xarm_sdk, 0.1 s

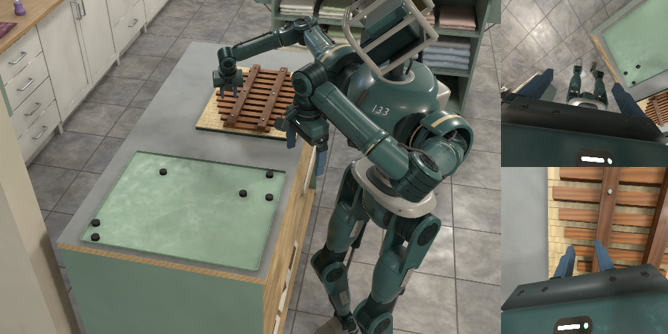R 176 -721 91, -15 -28 -95, -90 43 1, 37. L 398 123 446, 0 0 -100, 0 -100 0, 110. Base. Camera 1030 1013 1297, -37 -68 -63, -87 49 -1
right.set_servo_cartesian([175.7, -721.3, 91.5, 179.2, -18.7, -114.9])
right.set_gripper_position(285)
left.set_servo_cartesian([398.0, 122.9, 445.8, 180.0, 0.0, 0.1])
left.set_gripper_position(850)
base.move(0.0, 0.0, 0.0)

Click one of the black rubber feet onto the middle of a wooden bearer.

right.set_servo_cartesian([221.4, -696.3, 92.0, 178.7, -17.8, -105.2])
left.set_servo_cartesian([398.2, 122.8, 446.4, 180.0, 0.0, 0.1])
